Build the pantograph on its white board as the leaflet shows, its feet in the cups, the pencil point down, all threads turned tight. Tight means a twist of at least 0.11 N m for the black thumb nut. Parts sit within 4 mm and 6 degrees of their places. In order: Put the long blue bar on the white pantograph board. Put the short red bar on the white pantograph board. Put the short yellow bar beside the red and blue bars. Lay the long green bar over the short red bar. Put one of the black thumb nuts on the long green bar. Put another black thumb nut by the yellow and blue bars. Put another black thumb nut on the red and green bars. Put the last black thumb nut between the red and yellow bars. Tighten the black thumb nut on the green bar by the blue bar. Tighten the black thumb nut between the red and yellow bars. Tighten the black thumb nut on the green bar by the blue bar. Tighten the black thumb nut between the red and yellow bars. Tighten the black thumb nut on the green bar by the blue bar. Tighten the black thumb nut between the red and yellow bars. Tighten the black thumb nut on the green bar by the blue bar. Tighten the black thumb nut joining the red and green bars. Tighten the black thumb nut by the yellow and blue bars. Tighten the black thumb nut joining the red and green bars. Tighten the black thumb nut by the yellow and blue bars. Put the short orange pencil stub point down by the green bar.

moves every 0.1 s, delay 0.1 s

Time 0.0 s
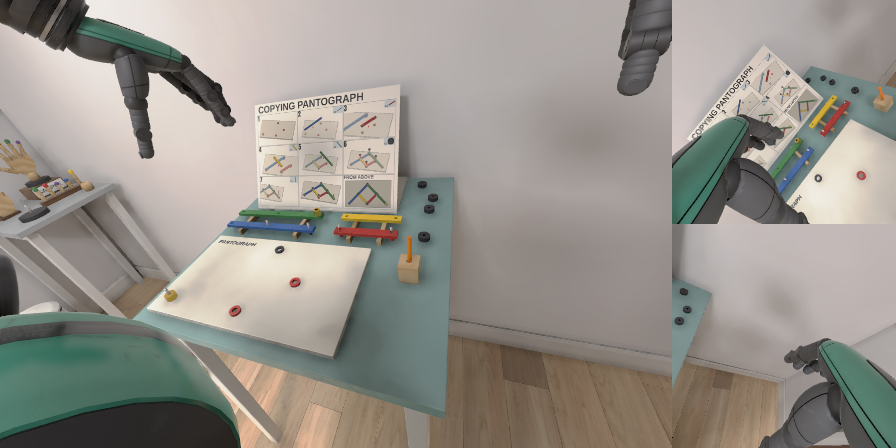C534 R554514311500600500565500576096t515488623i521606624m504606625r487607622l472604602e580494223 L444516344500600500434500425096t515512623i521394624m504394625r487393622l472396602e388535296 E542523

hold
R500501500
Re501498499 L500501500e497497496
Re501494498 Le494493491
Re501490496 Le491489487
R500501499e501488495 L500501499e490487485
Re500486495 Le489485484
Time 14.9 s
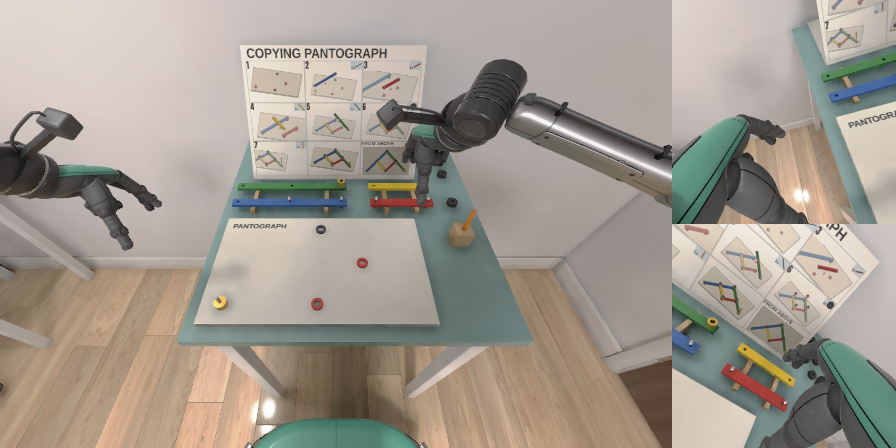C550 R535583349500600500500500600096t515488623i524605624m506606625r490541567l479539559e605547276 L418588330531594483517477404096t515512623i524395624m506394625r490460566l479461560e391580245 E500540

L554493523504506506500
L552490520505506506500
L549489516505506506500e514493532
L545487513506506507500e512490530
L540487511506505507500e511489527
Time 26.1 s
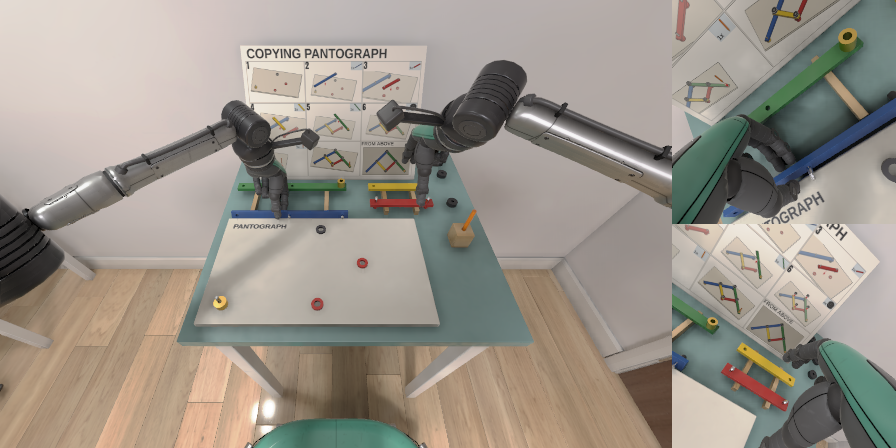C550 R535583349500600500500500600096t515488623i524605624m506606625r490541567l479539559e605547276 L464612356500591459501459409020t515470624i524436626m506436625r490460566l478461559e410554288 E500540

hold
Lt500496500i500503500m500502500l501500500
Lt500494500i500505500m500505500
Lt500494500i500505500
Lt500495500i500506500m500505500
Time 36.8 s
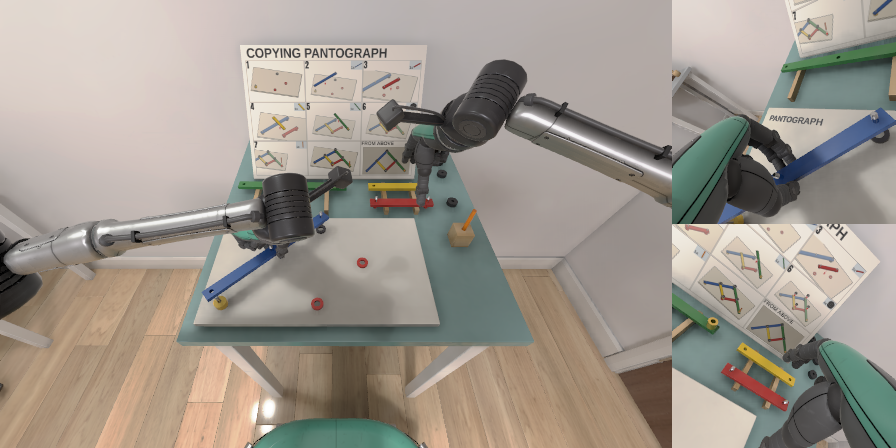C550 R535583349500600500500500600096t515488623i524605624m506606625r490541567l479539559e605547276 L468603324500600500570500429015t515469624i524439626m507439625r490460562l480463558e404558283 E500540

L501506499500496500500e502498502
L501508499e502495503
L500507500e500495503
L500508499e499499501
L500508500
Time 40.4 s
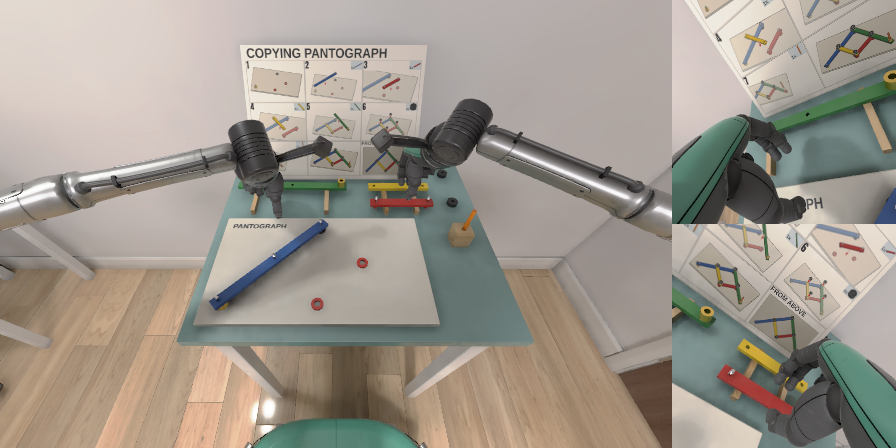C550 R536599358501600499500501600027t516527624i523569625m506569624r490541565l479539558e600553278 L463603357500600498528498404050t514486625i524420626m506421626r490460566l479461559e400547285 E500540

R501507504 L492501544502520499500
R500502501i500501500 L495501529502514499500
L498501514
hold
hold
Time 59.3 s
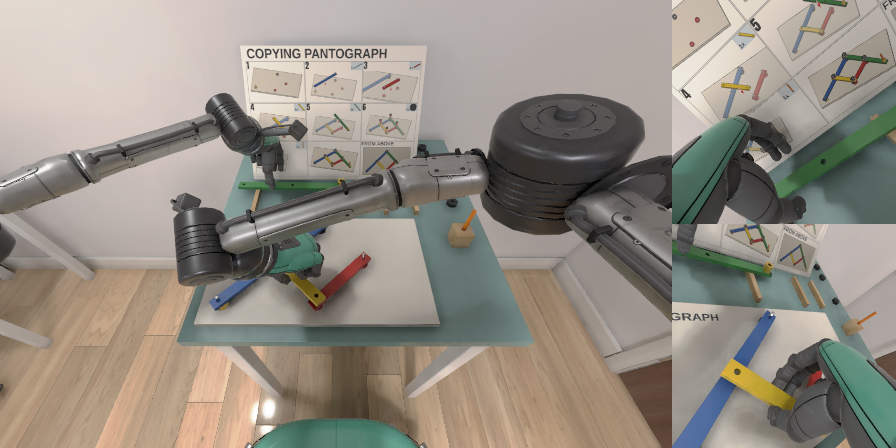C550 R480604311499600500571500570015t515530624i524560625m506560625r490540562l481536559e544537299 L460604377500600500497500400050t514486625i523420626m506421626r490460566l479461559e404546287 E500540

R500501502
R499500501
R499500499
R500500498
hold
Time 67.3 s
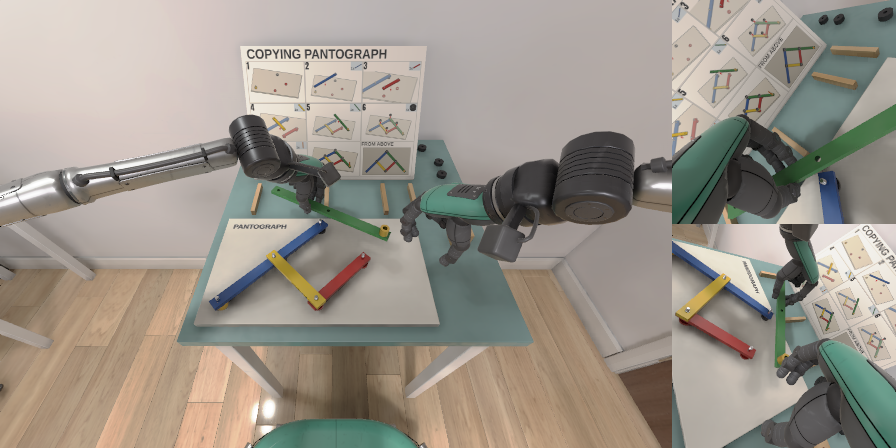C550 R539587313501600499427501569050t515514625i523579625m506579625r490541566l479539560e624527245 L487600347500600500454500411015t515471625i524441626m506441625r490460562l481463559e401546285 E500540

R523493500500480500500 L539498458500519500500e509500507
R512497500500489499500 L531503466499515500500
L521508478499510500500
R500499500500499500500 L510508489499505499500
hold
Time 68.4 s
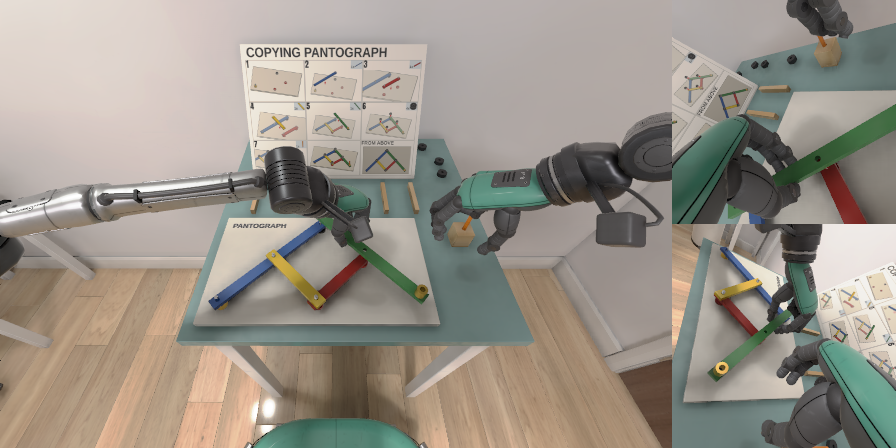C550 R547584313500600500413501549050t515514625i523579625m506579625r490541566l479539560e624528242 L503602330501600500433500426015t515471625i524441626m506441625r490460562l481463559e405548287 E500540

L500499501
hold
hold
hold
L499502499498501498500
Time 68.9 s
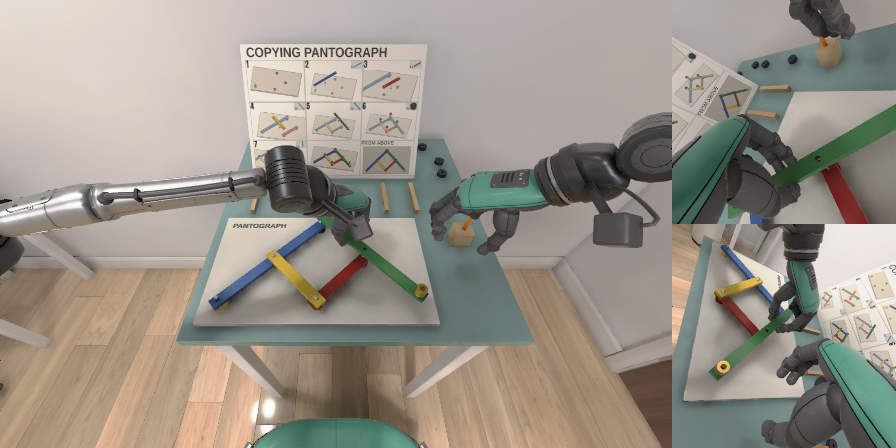C550 R547585313501600499413501549050t515514625i523579625m506579625r490541566l479539560e624528242 L503602331501600500433500426015t515471625i524441626m506441625r490460562l481463559e405548287 E500540

L499504499496502496500
L498506500496501496500
L499506500
hold
hold
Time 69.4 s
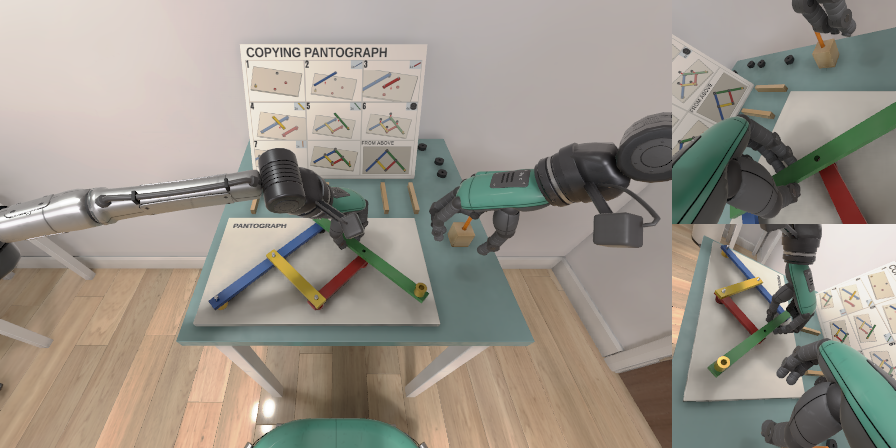C550 R547585313501600499413501549050t515514625i523579625m506579625r490541566l479539560e624528242 L503605330505600495432500427015t515471625i524441626m506441625r490460562l481463559e404549286 E500540

hold
L500501500
L500503500
L501503500
L501502500
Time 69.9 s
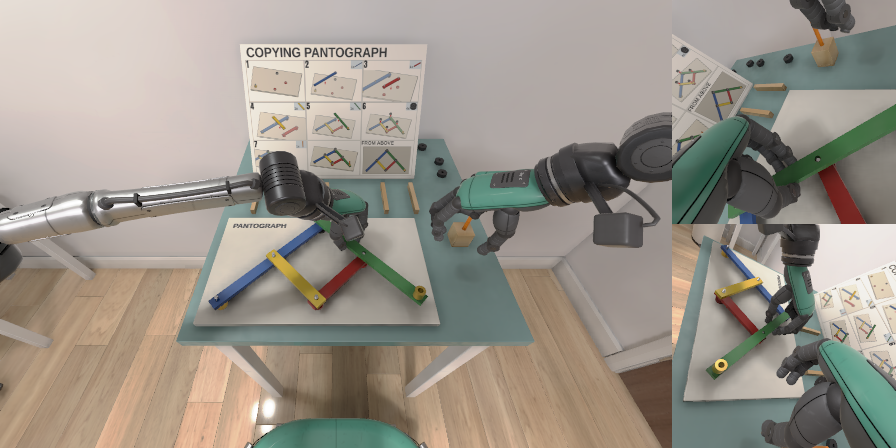C550 R547585313501600499413501549050t515514625i523579625m506579625r490541566l479539560e624528242 L503605330505600496432500427015t515471625i524441626m506441625r490460562l481463559e404550286 E500540

L500501501
L498501501
L498501500
L499501498
L501500498
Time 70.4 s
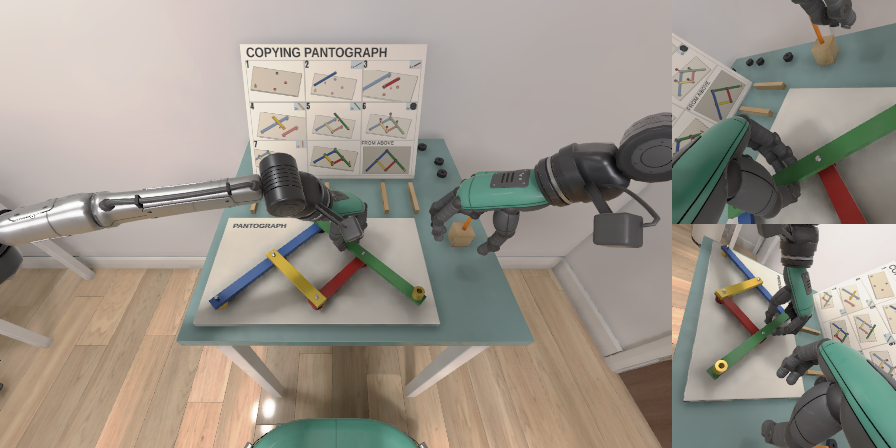C550 R547585313501600499413501549050t515514625i523579625m506579625r490541566l479539560e624528242 L503606330505600496432500427015t515471625i524441626m506441625r490460562l481463559e404550286 E500540

L502500499
L502500501
L500500502
L499500501
L499500500
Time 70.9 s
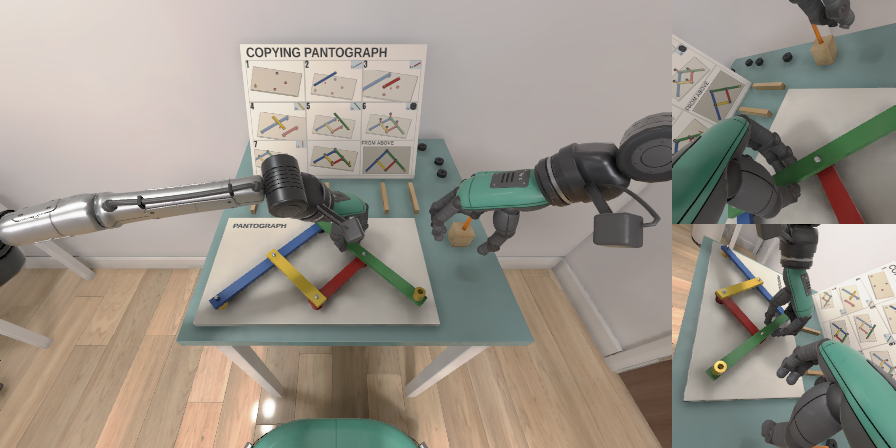C550 R547585313501600499413501549050t515514625i523579625m506579625r490541566l479539560e624528242 L503606331505600496432500427015t515471625i524441626m506441625r490460562l481463559e404550286 E500540

L500501499
L500502499
L500502499
L500502500
hold
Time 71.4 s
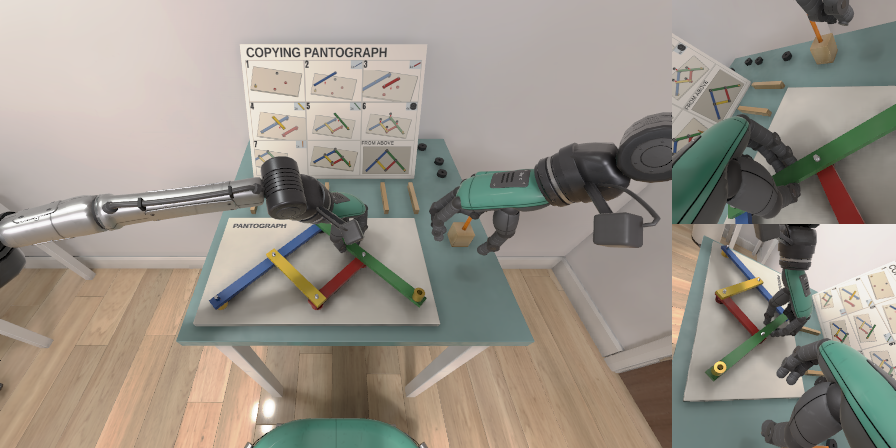C550 R547585313501600499413501549050t515514625i523579625m506579625r490541566l479539560e624528242 L503607330505600496432500427015t515471625i524441626m506441625r490460562l481463559e404551286 E500540

hold
Lt503482495i498509497m500508497l500501501
Lt501494499i499503499m500503499
Lt500501500i500499500m500499500l500499500
Lt500501500i500499500l500499499
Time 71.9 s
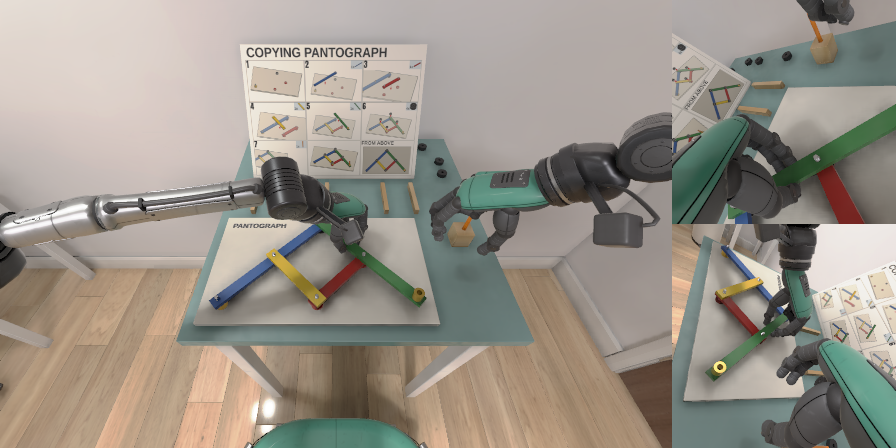C550 R547585313501600499413501549050t515514625i523579625m506579625r490541566l479539560e624528242 L503607331505600496432500427017t514473625i524440626m506440626r490460562l480463559e404551286 E500540

L499499499t500501500i500498500m500498500
L500496499t500502500i500498500m500497500l501500500
L500488500t500505500i500493500m500494500r500500501
L497480500500501500500t500509499i500487499m500489500r500500502l500499501
L482476497501503500500t501513499i500484499m500485500
L464476493501505501500i500487499m500487500r500500502e469481481
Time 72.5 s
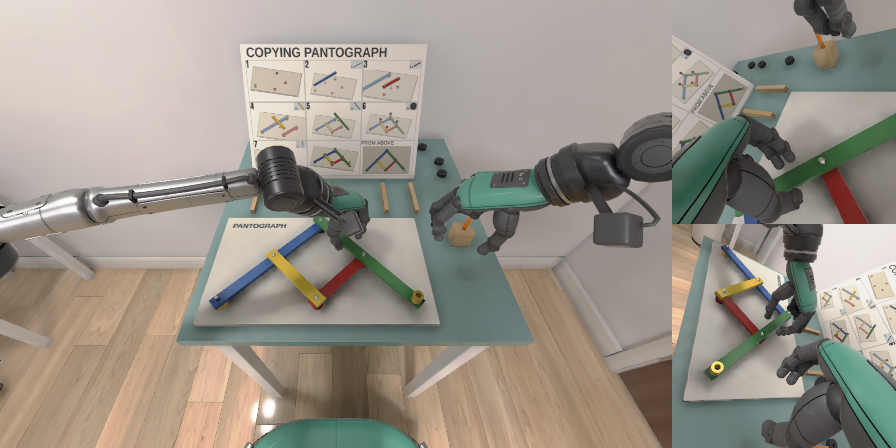C550 R547585313501600499413501549050t515514625i523579625m506579625r490541566l479539560e624528242 L500601330505600496430500428038t515481624i524428626m506428626r490460563l479462559e401548285 E500540

L448480489501507501500t500505500r500500502l500499500e459479470
L439483488501508501500
L435486487500508502500r500500502l500499500
L435484488500508502500t500499500
L435485487501509502500
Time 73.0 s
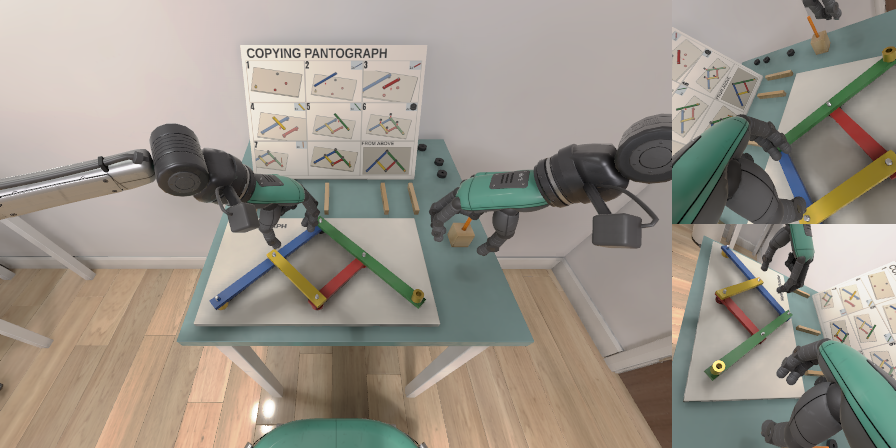C550 R547585313501600499413501549050t515514625i523579625m506579625r490541566l479539560e624528242 L471592324502600498422500438051t515486624i524420625m506420626r490460566l479461559e380539265 E500540

L436485487501509501500
L438486487501509501500
L443487489500508501500
L456491492500506501500
L471493495500504501500
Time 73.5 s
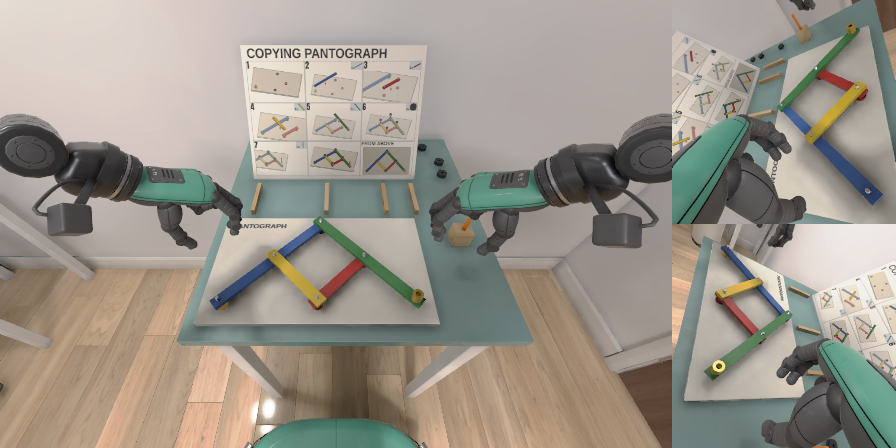C550 R547585314501600499413501549050t515514625i523579625m506579625r490541566l479539560e624528242 L444585319501600500415501448050t515486624i524420625m506420626r490460566l479461560e371534244 E500540

L485497497
hold
hold
hold
R500499500 L500499500
Re500503499 Le500503500
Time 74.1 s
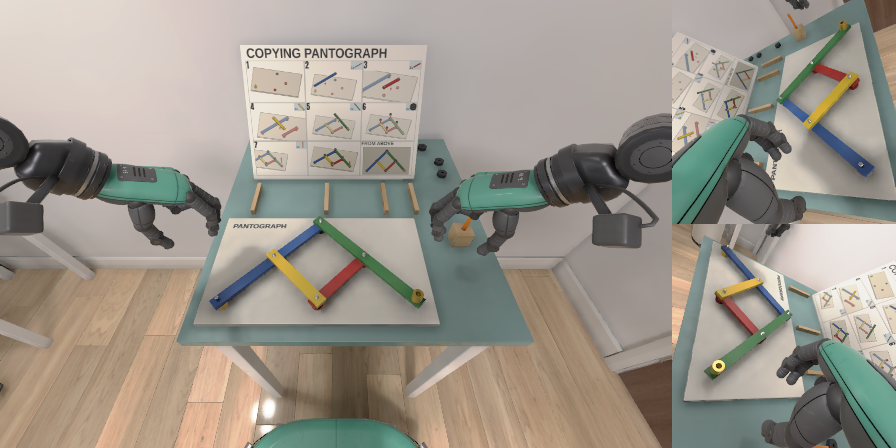C550 R547585313501600499413501549050t515514625i523579625m506579625r490541566l479539560e624528242 L438584318500600500413500450050t515486624i524420625m506420626r490460566l479461560e370533239 E500540

R500498500e501509499 L500498500e499507500
Re501516499 Le499512500
R500499499e502520499 Le499516501
Re502522500 Le499519501
Re501524501 Le499520502
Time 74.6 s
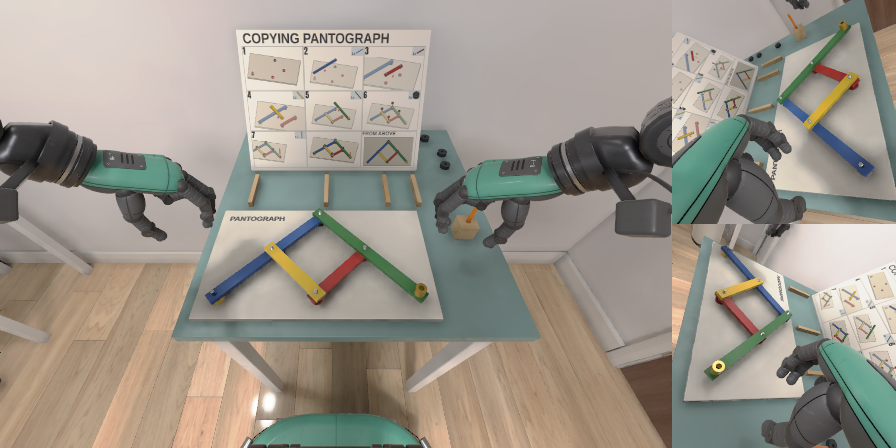C551 R547579311501600499413501549050t515514625i523579625m506579625r490541566l479539560e625528240 L438578315500600500413500450050t515486624i524420625m506420626r490460566l479461559e370531236 E500540

Re501523502 L500499500e499520502
R500500500e501521503 L500500500e499519503
Re501518503 Le500516503
R500500500e500514503 L499500500e500512502
Re500508502 L500500500e500508502
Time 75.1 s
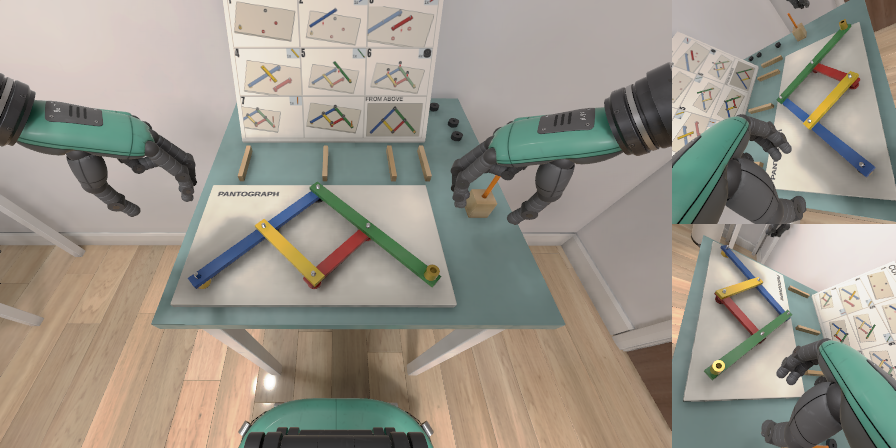C555 R547565305501600500413501549050t515514625i523579625m506579625r490541566l479539560e625526235 L438565309500600500413500450050t515486624i524420625m506420626r490460566l479461560e369528231 E500540

hold
L500500499
hold
hold
hold
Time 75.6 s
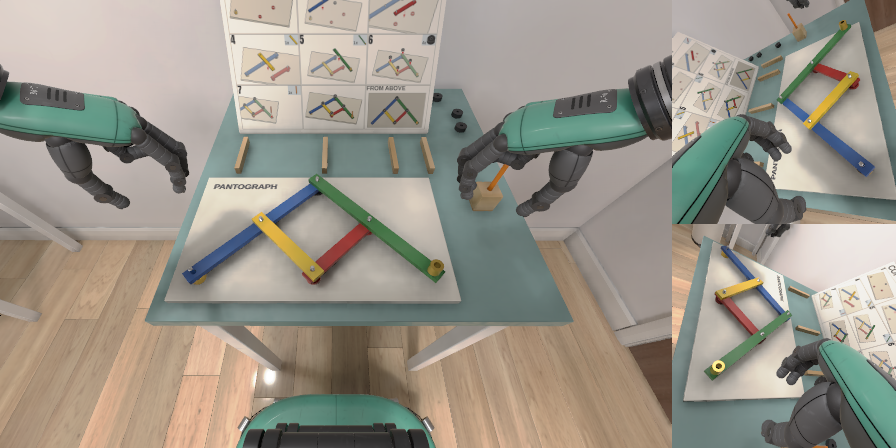C555 R547563304501600500413501549050t515514625i523579625m506579625r490541566l479539560e625525234 L438563308500600500413500450050t515486624i524420625m506420626r490460566l479461560e369527230 E500540

R502502509500505500500
R505504519500511500500
R508506531500517500500
R510506539500521500500
R510507543500524500500
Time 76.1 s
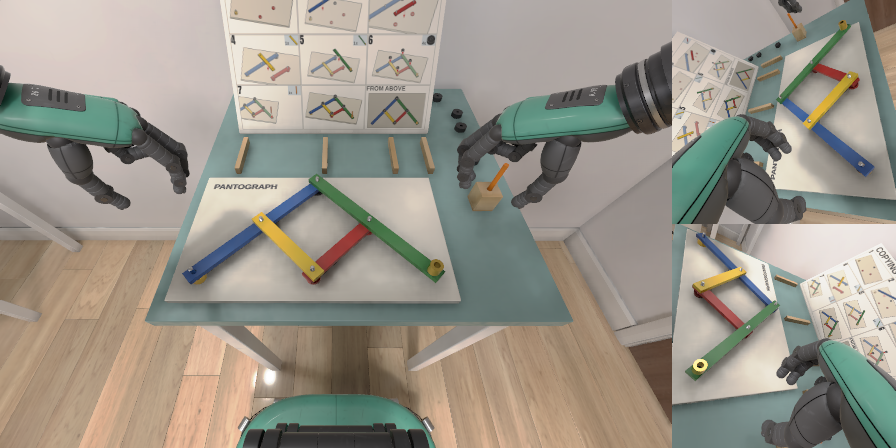C555 R549565313501600499423502563050t515514625i523579625m506579625r490541566l479539560e624523239 L438563308500600500413500450050t515486624i524420625m506420626r490460566l479461560e369527230 E500540

R510507543500525500500
R511507543501525500500
R511506544501525500500
R511507547501526500500e487487528
R512508550501528500500e484486532
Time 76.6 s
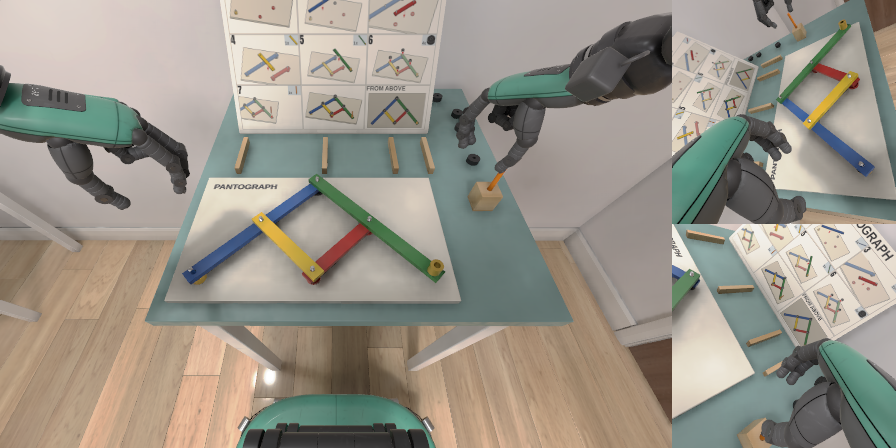C555 R555569335501600498457502590050t515514625i523579625m506579625r490541566l479539560e620518252 L438563308500600500413500450050t515486624i524420625m506420626r490460566l479461560e369527230 E500540

R513508555501531500500e478486538
R515509559501533500500e473488542
R515510561501534499500
R515510562501535499500
R515509562501535499500
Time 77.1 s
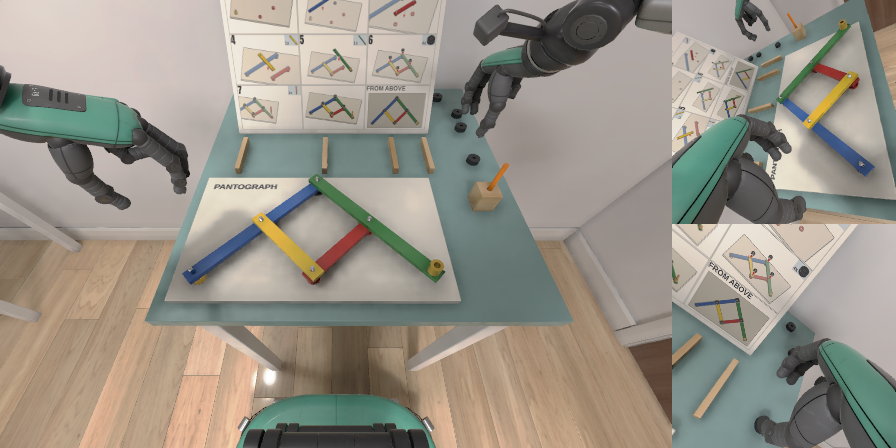C555 R561573361500600498505502600050t515514625i523579625m506579625r490541566l479539560e609513268 L438563308500600500413500450050t515486624i524420625m506420626r490460566l479461560e369527230 E500540

R515509561501534499500e446504546
R513511554501531499500
R511513547501527499500
R507518532501519500500
R504523517501511500500
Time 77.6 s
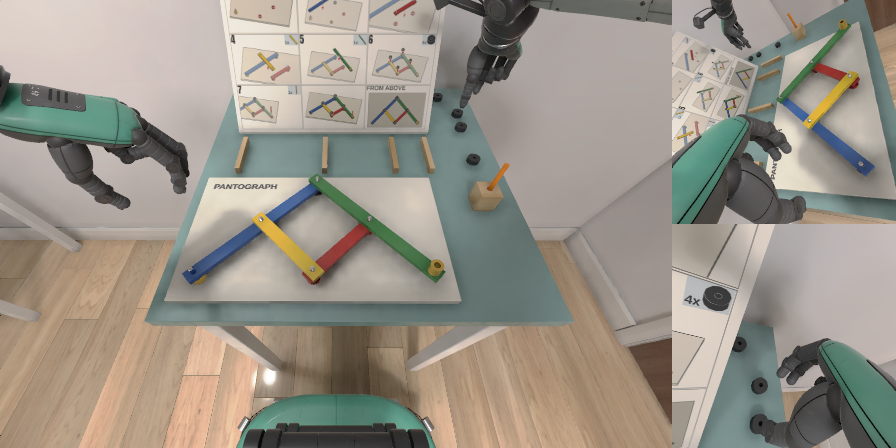C555 R568579389500600498556502583050t515514625i523579625m506579625r490541566l479539560e583517289 L438563308500600500413500450050t515486624i524420625m506420626r490460566l479461560e369527230 E500540

R502518506
R501508502
hold
hold
R500505500t500502500i500499500m500499500
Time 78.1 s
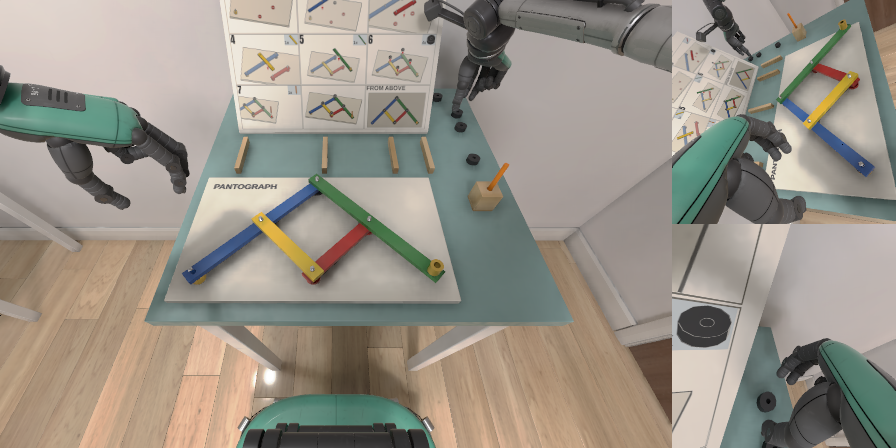C555 R569585394500600499564501577050t515514625i523579625m506579625r490541566l479539560e575523293 L438563308500600500413500450050t515486624i524420625m506420626r490460566l479461560e369527230 E500540

R500510500501500500500t500507500i500493500m500493500
R500513500t500512500i500488500m500488500
R500512499t500512500i500488500m500488500
R500511500t500511500i500488500m500488500
R499510500t500504500i500495500m500494500
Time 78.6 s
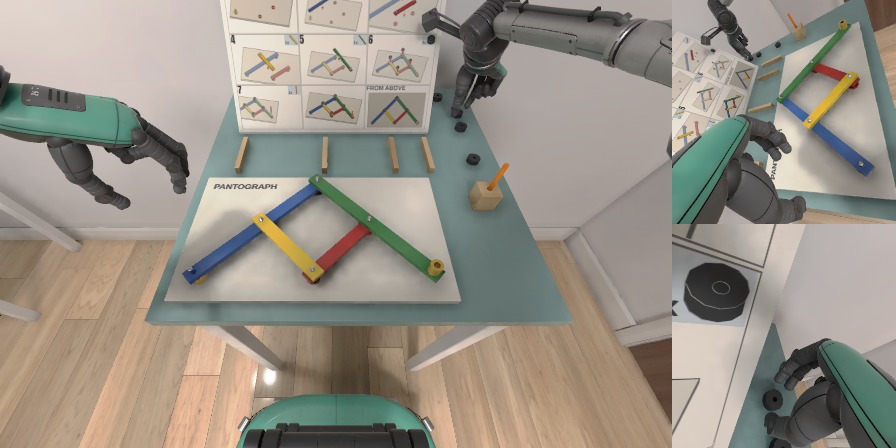C555 R569590394500600499564500577029t515524625i523569625m506569626r490541566l479539560e575525293 L438563308500600500413500450050t515486624i524420625m506420626r490460566l479461560e369527230 E500540

R499506500t500504500i500495500m500496500
Rt500503499i500498499m500498499
Rt501512496i499494498m500494497r500500498l500501498
R500501499500500499500t502520493i499491497m500491496r500500497l501500497
Rt502522492i499490497m500490496
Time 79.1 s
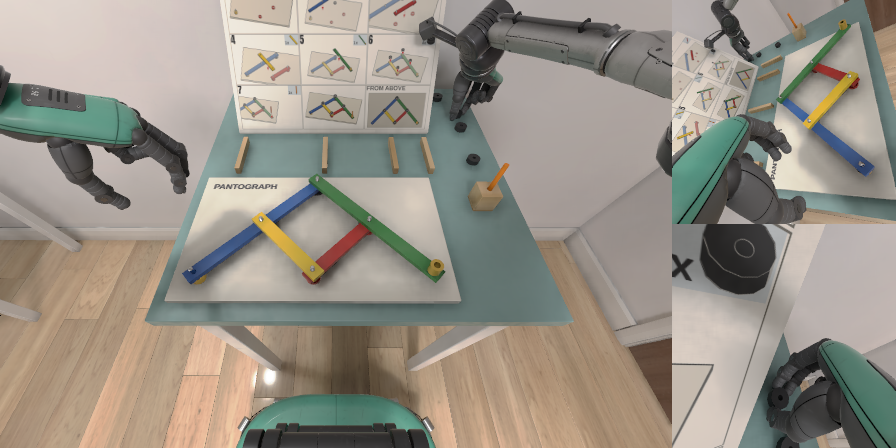C555 R569593394500600500564500577018t515530624i524562625m506562625r490541565l479539559e574527294 L438563308500600500413500450050t515486624i524420625m506420626r490460566l479461560e369527230 E500540

R501498500i498489497m499490496r500500497l501500497
R501489500r500500497
R500477500i498488496m499489496l500500498e502486498
R498463498501498500500t501513496i499491497m500493497r500500497l500500498e507477496
R494457495500494500500l500500498
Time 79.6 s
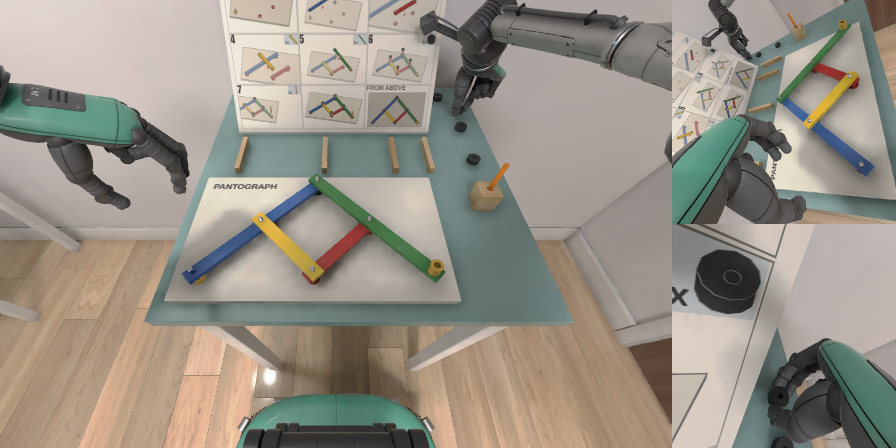C555 R569589394501600500564500577016t516531624i523563626m506561625r490541561l479539555e575524293 L438563308500600500413500450050t515486624i524420625m506420626r490460566l479461560e369527230 E500540

R481465485500480500500r500501497l500501498
R468479476499465500500l500501498
R461490469499456500500t501516495r499501498
R458495468500453500500t501518494i498490497m500492497r499501498l500501499e533496480
R457498467500452500500t501520493i498489496m500491496l500501499e526500483
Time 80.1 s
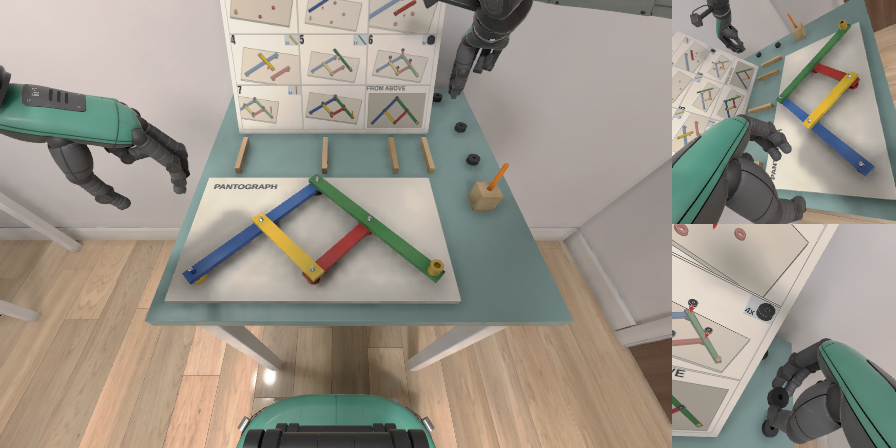C555 R556574384502600500520500598016t516530624i524562625m506561625r490541557l479540552e592515284 L438563308500600500413500450050t515486624i524420625m506420626r490460566l479461560e369527230 E500540

R457499467499452500500t501521493i498488496r500501499e519504487
R457499467499453500500r500501499l500501499e513509492
R457501467499453500500e507512497
R457499468499453500500
R457499468499452501500
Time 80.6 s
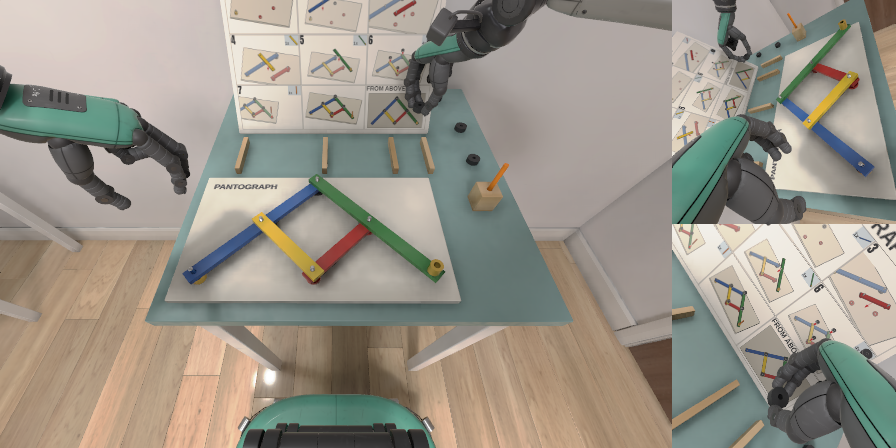C555 R534574367503600500441501581016t515531624i524562625m506561625r490543556l478542551e597518281 L438563308500600500413500450050t515486624i524420625m506420626r490460566l479461560e369527230 E500540

R457499468499452501500
R457500467499452500500e481513514
R456500467499452500500e474510517
R456499467499453500500e468509519
R457500467499453500500e462509520
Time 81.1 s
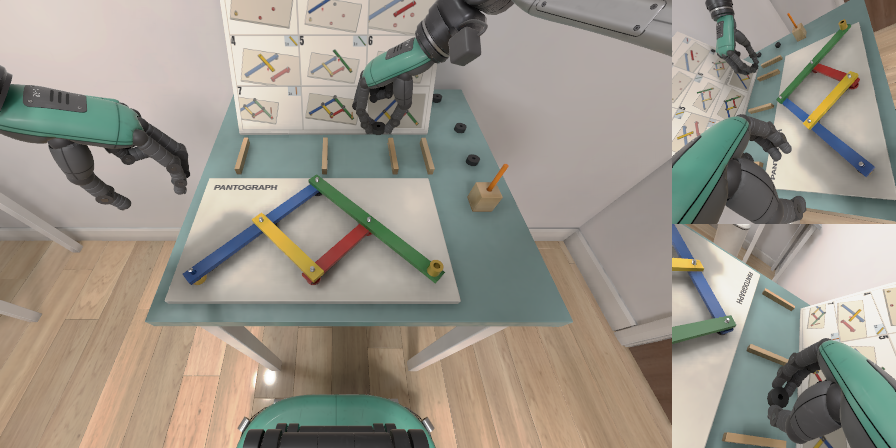C555 R515573352502600501402502518016t515531624i524562625m506561625r490543556l478542551e590524286 L438563308500600500413500450050t515486624i524420625m506420626r490460566l479461559e369527230 E500540

R458499468499453500500e457506519
R460499469499455500500e453504517
R463500471499459500500e453503514
R472503479500469500500
R482508486500481500500
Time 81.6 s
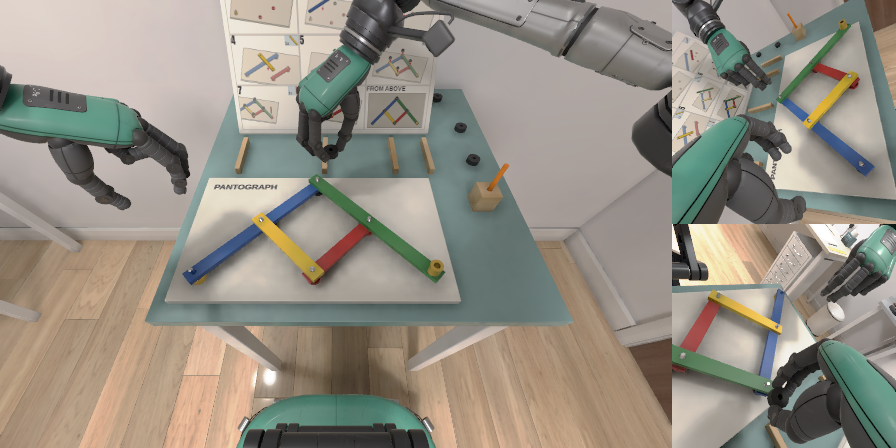C555 R494573337502600501418502442016t515531624i524562625m506561625r490543556l478542551e569527295 L438563308500600500413500450050t515486624i524420625m506420626r490460566l479461559e369527230 E500540

R493507494500491500500
R498503498t501514496i499491497m500494498
hold
hold
hold
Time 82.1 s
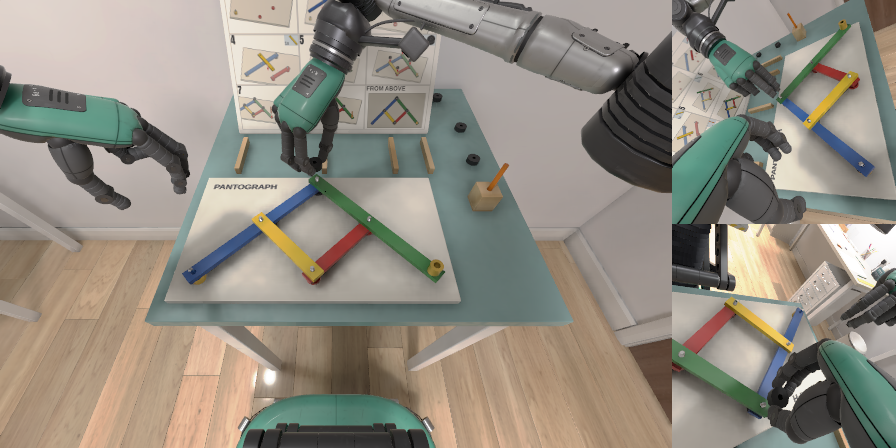C555 R489575333501600501430501428017t515530624i524562625m507562625r490543556l478542551e563528296 L438563308500600500413500450050t515486624i524420625m506420626r490460566l479461560e369527230 E500540

hold
R502505500
R502511501499500500500
R502514501
R501512501
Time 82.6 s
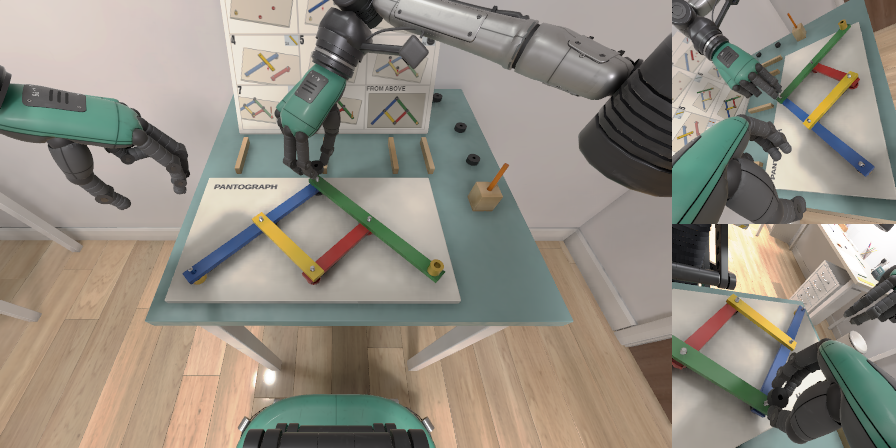C555 R490578333501600500430501429017t515530624i524562625m507562625r490543556l478542551e563529296 L438563308500600500413500450050t515486624i524420625m506420626r490460566l479461559e369527230 E500540

R501507500
R501503500
R501501500
R500501501
R499501500t502515496i498492498
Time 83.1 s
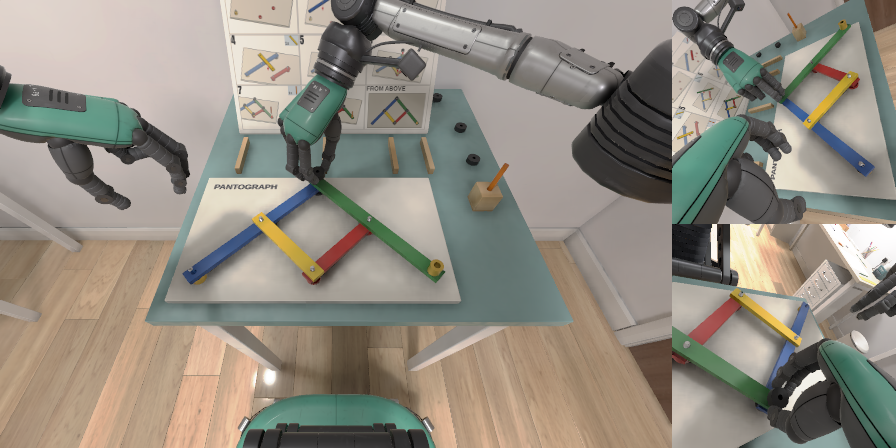C555 R490581334501600500430501428017t515530624i524562625m507562625r490543556l478542551e563531296 L438563308500600500413500450050t515486624i524420625m506420626r490460566l479461560e369527230 E500540

R499501499
Rt503516495i498491497m499493497
R501501500t502514496i499491497m499494498
R501501500i499492497
R501502500500504500500t501513496m500495498
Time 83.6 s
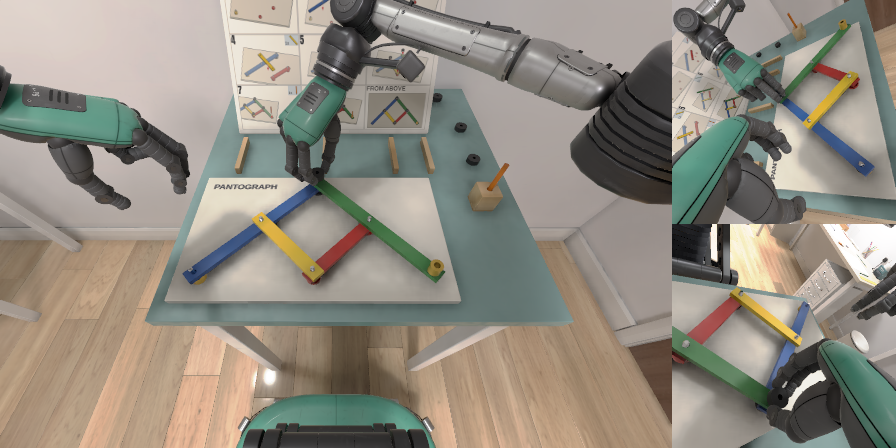C555 R490581333501600500430501428017t516530624i524562625m506561625r490543556l478542551e563531296 L438563308500600500413500450050t515486624i524420625m506420626r490460566l479461559e369527230 E500540

R500502500500522499500e523497496
R501501500500542500500t501514496i498491497m500494497
R501500500500553500500t502518495i498490497m500492497e550490486
R501500500500554501500t502521493i498489496m500491496
R500500500501551501500i498488496e533477486
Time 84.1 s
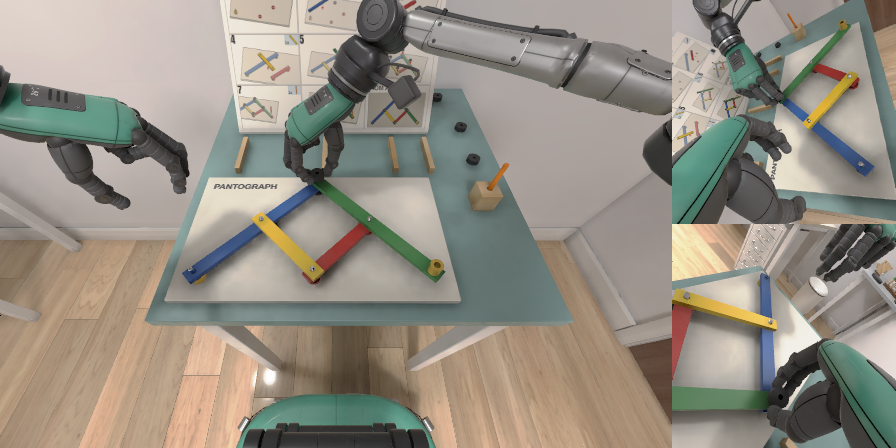C555 R490582333503600499401502487016t516530624i524562625m507562625r490543556l478542551e580528292 L438563308500600500413500450050t515486624i524420625m506420626r490460566l479461559e369527230 E500540

R500500500501547501500
R500500499501544501500t503521493
R500500499500541501500
R500500499500540501500e496471496
R499500500500541501500
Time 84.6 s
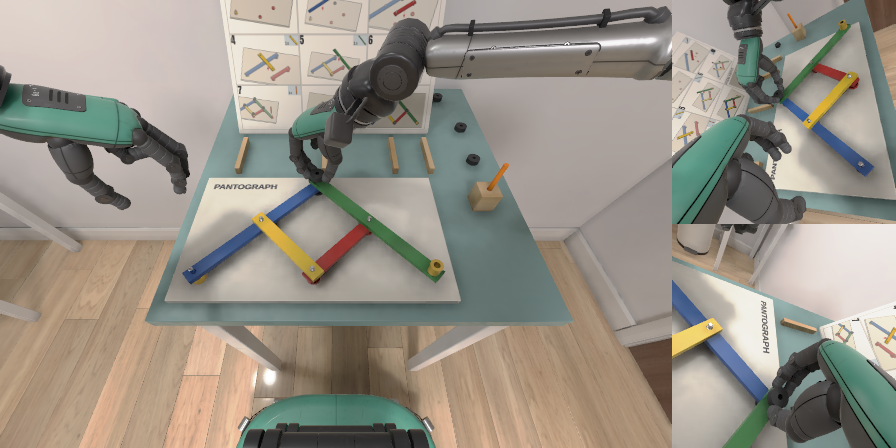C555 R490582333501600499416501554016t515530624i524562625m507561625r490543556l478542551e586517288 L438563308500600500413500450050t515486624i524420625m506420626r490460566l479461560e369527230 E500540

R499500499500545500500
R499500500500549500500e475489508
R499500500500553500500
R500500500500556500500e458494512
R500500500500557500500
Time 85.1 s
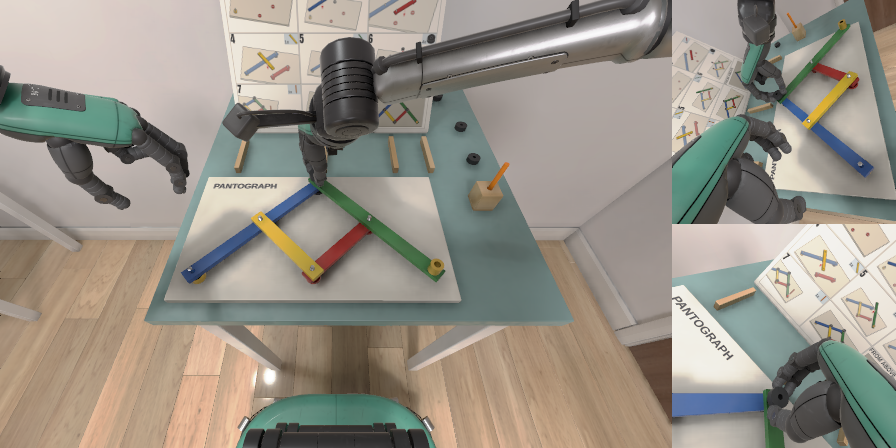C555 R490582333500600500483500598016t515530624i524562625m507561625r490543556l478542551e577508290 L438563308500600500413500450050t515486624i524420625m506420626r490460566l479461559e369527230 E500540

R499500500500557500500e448500510
R499501500500557499500
R499500500500557499500t503520493i498489496m499492497
R500500500499557499500e454515503
R500500500499557500500e460526503
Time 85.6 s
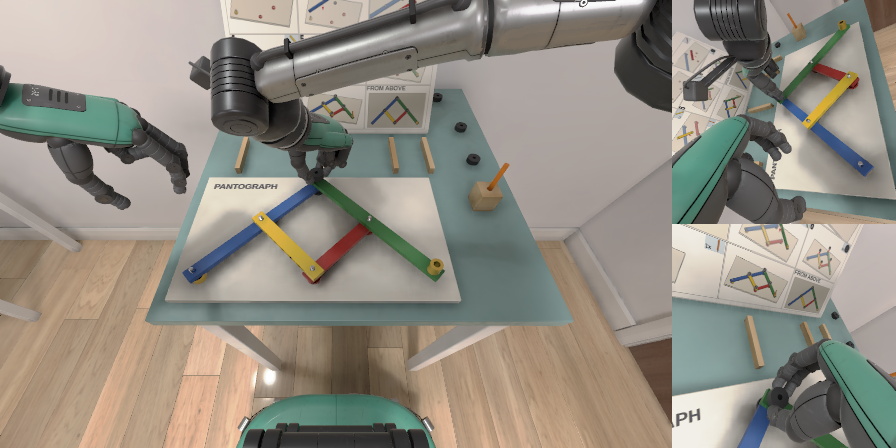C555 R490582334500600502572499569016t516530624i523562625m506561625r490543556l478542551e553510295 L438563308500600500413500450050t515486624i524420625m506420626r490460566l479461560e369527231 E500540

R500500500499558500500e465536502
R501501499499556500500e466524498
R501500499499539500500t503522492
R501500499500518500500e487498497
R501501499499505500500
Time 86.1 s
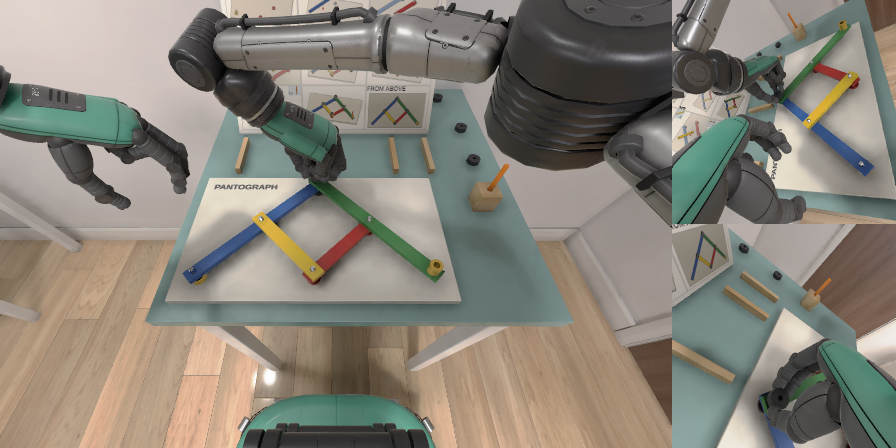C555 R490582334502600502600498492016t515530624i523561625m506560625r490543556l478542551e535520294 L438563308500600500413500450050t515486624i524420625m506420626r490460566l479461559e370528231 E500540

R501500500
hold
Rt503519494i499491497m500494498
Rt501508498i500496499m500497499
Rt500499500i500501500m500501500
Rt500499500
Rt500499500i500502500m500502500
R500499499t500499500i500503500m500503500
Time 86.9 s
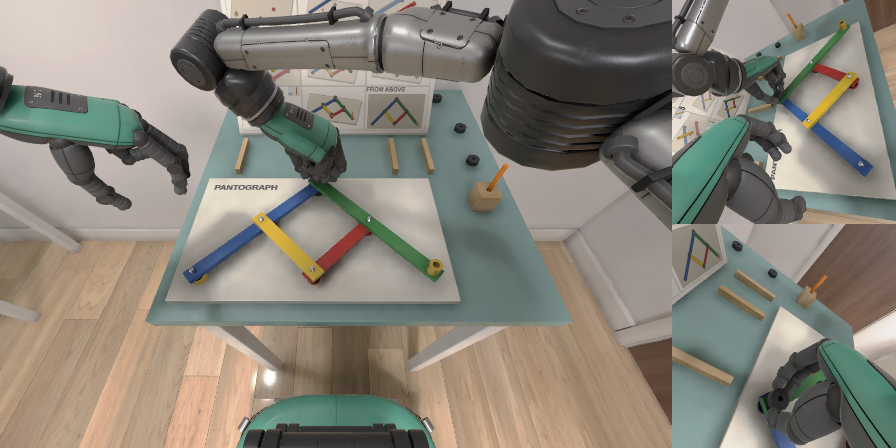C555 R490582334502600502600498491020t515527624i523562625m506561625r490543556l478542551e535520294 L438563308500600500413500450050t515486624i524420625m506420626r490460566l479461559e369528231 E500540

R500497499t500497500i500505500m500506500
R500490499t501490499i500511500m500512500r500497503l500499501e500492499
R500482499t501487500i500514501m500515501r500498506l501498505e501484497
R508479495500489500500t500490500r500499505l500498504e517482501
R518480490500475500500t500495500m500506500r500500503l501498506
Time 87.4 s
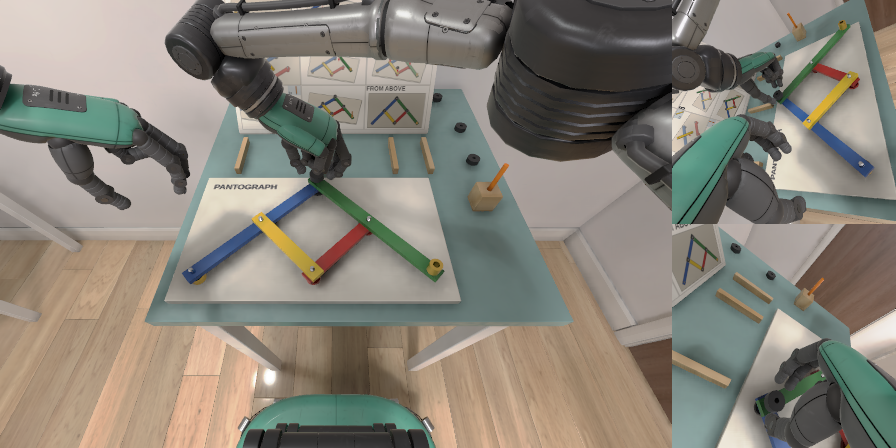C555 R490578334502600501600499491039t515519624i523573625m506573625r490540558l478541552e535517293 L438563308500600500413500450050t515486624i524420625m506420626r490460566l479461560e369527230 E500540

R528484486499463500500t500499500r500500502
R533489484499456500500r500500502l501499504e561475496
R535493482499453499500r500500502e566477490
R536494481499452499500r500500502e569481483
R535493481499452500500r500500502e572487476
